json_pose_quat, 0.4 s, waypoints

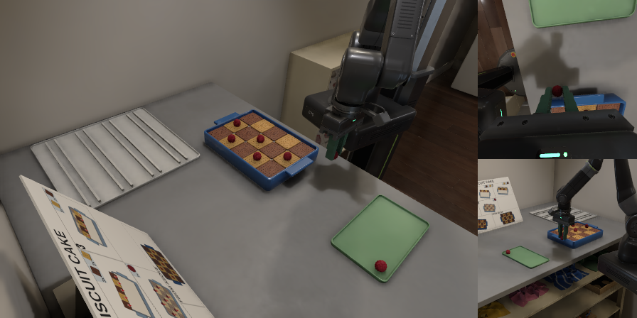R 353 213 933, -1 1 -100, 98 21 0, 21. Base. Camera 885 628 1419, -40 -66 -64, -87 49 4
{"arm": {"position": [0.353, 0.213, 0.933], "rotation": [0.004, -0.627, -0.779, -0.001], "gripper": 0.021}, "base": [0.000, 0.000, 0.000]}

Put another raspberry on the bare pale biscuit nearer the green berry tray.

{"arm": {"position": [0.382, 0.099, 0.925], "rotation": [0.001, -0.627, -0.779, 0.001]}}
